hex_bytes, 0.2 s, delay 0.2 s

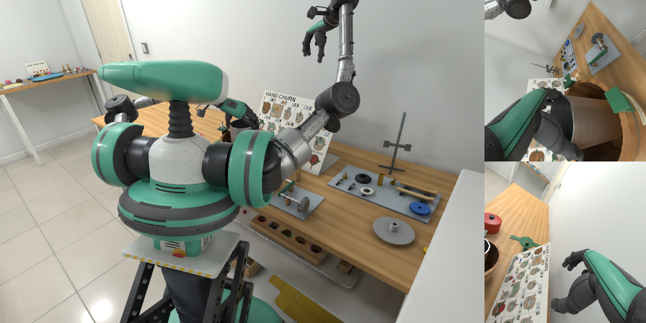R 249 206 1066, -3 99 16, -37 -16 92, 66, tips 15 6 124, 24 87 126, 6 88 126, -10 40 66, -21 39 59. L -41 450 1014, 16 90 40, -93 0 38, 96, tips 15 12 123, 21 -109 122, 4 -109 125, -12 -106 122, -28 -102 104. Base. Camera 669, -5 52 86, 100 9 0

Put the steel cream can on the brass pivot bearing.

8008008008008008004F48008008008008008008008008008008008008008008008527F98AD7FC7EC7F50DC800800800800800800800800800800800800800800800800800800
